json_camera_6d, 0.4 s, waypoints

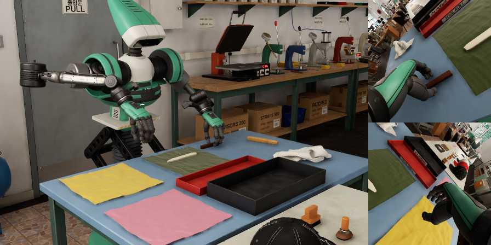R -151 54 1526, 2 97 24, 86 11 -50, 40, tips 15 20 124, 21 74 126, 4 74 126, -12 75 122, -27 77 109. L 127 89 1914, 0 97 23, -66 -17 73, 32, tips 15 -25 124, 24 -72 125, 6 -72 125, -10 -40 65, -21 -39 59. Base. Camera 555, -1 -97 -23
{"right": {"position": [-0.151, 0.054, 1.526], "rotation": [0.512, -0.212, 0.832, 0.859, 0.109, -0.501], "gripper": 0.040, "thumb": [0.015, 0.020, 0.124], "index": [0.021, 0.074, 0.126], "middle": [0.004, 0.074, 0.126], "ring": [-0.012, 0.075, 0.122], "little": [-0.027, 0.077, 0.109]}, "left": {"position": [0.127, 0.089, 1.914], "rotation": [-0.747, 0.154, -0.646, -0.664, -0.167, 0.729], "gripper": 0.032, "thumb": [0.015, -0.025, 0.124], "index": [0.024, -0.072, 0.125], "middle": [0.006, -0.072, 0.125], "ring": [-0.010, -0.040, 0.065], "little": [-0.021, -0.039, 0.059]}, "base": [0.000, 0.000, 0.000]}

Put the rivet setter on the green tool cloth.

{"right": {"position": [-0.151, 0.054, 1.526], "rotation": [0.512, -0.212, 0.832, 0.859, 0.110, -0.501], "gripper": 0.040, "thumb": [0.015, 0.020, 0.124], "index": [0.021, 0.074, 0.126], "middle": [0.004, 0.075, 0.126], "ring": [-0.012, 0.075, 0.122], "little": [-0.027, 0.076, 0.109]}, "left": {"position": [0.127, 0.092, 1.914], "rotation": [-0.747, 0.155, -0.647, -0.665, -0.166, 0.728], "gripper": 0.029, "thumb": [0.015, -0.026, 0.124], "index": [0.024, -0.067, 0.125], "middle": [0.006, -0.066, 0.125], "ring": [-0.010, -0.040, 0.066], "little": [-0.021, -0.040, 0.059]}, "base": [0.000, 0.000, 0.000]}
